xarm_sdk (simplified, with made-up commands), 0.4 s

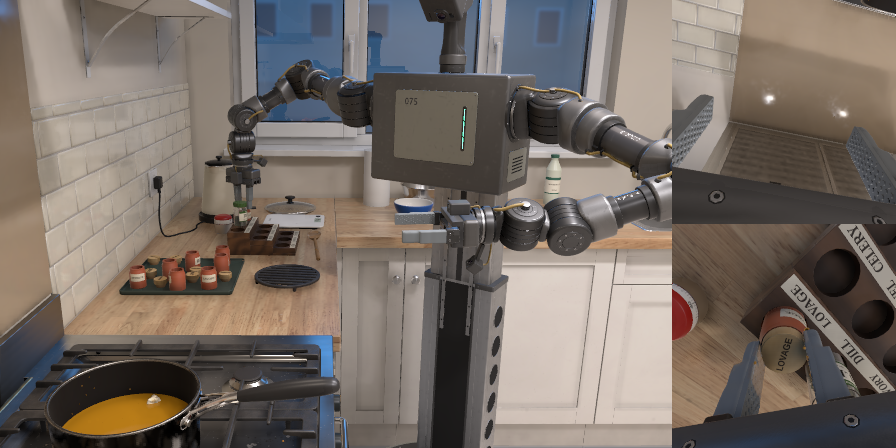R 36 -732 1032, -1 0 -100, -10 100 0, 33. L 531 156 1209, 60 -80 -3, 80 60 0, 109. Base. Camera 1454 673 1496, -78 -57 -26, -59 81 1
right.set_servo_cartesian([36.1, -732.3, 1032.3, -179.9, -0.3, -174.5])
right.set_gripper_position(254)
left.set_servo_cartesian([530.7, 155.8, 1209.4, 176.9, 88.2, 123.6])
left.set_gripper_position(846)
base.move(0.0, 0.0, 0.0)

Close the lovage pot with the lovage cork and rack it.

right.set_servo_cartesian([37.3, -732.7, 1031.2, -180.0, -0.4, -174.5])
right.set_gripper_position(362)
left.set_servo_cartesian([531.2, 155.2, 1209.1, 177.1, 88.2, 123.7])
base.move(0.1, 0.0, 0.0)
